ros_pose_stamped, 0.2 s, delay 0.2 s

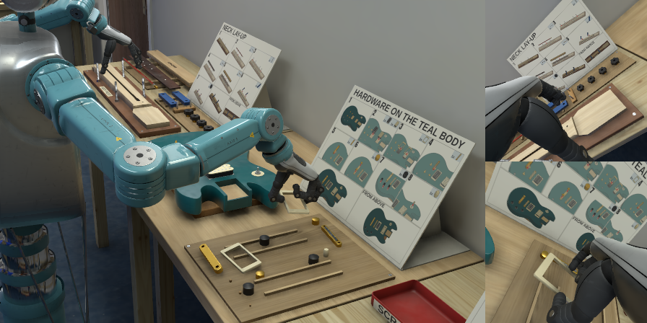R 475 -509 941, -8 10 -99, 92 -37 -11, 27, tips 16 18 107, 16 77 108, 6 44 69. L 420 318 1049, 0 0 -100, -100 0 0, 96, tips 15 12 123, 21 -106 124, 4 -106 125. Base. Camera -293 -1509 1612, 49 77 -41, 85 -53 1
right_pose: {position: {x: 0.4754, y: -0.5094, z: 0.9407}, orientation: {x: -0.828, y: -0.557, z: 0.004, w: 0.064}}
right_gripper: {position: 0.0268}
right_thumb: {thumb_x: 0.0161, thumb_y: 0.0185, thumb_z: 0.1065}
right_index: {index_x: 0.0160, index_y: 0.0770, index_z: 0.1076}
right_middle: {middle_x: 0.0061, middle_y: 0.0435, middle_z: 0.0694}
left_pose: {position: {x: 0.4202, y: 0.3180, z: 1.0487}, orientation: {x: -0.707, y: 0.707, z: -0.002, w: 0.001}}
left_gripper: {position: 0.0960}
left_thumb: {thumb_x: 0.0152, thumb_y: 0.0120, thumb_z: 0.1231}
left_index: {index_x: 0.0212, index_y: -0.1057, index_z: 0.1242}
left_middle: {middle_x: 0.0041, middle_y: -0.1062, middle_z: 0.1253}
base: {forward: 0.0000, left: 0.0000, turn_left: 0.000}

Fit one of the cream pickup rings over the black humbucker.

right_pose: {position: {x: 0.4688, y: -0.4124, z: 0.9711}, orientation: {x: -0.656, y: -0.753, z: -0.007, w: 0.047}}
right_gripper: {position: 0.0242}
right_thumb: {thumb_x: 0.0164, thumb_y: 0.0207, thumb_z: 0.1057}
right_index: {index_x: 0.0160, index_y: 0.0750, index_z: 0.1073}
right_middle: {middle_x: 0.0061, middle_y: 0.0435, middle_z: 0.0693}
left_pose: {position: {x: 0.4203, y: 0.3183, z: 1.0485}, orientation: {x: -0.707, y: 0.707, z: -0.002, w: 0.001}}
